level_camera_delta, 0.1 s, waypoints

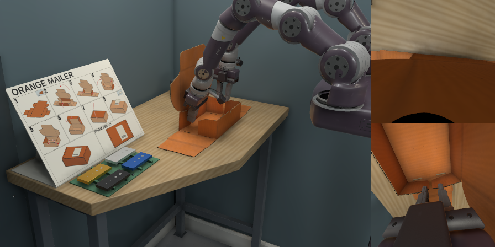R 158 503 1489, -7 100 4, -87 -8 49, 27. L 27 540 1343, -19 94 30, 52 -16 84, 0. Base. Camera 582, 0 39 92, 100 -1 0

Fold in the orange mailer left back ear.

R501510498499500497502 L498500501500500500500 B500500500
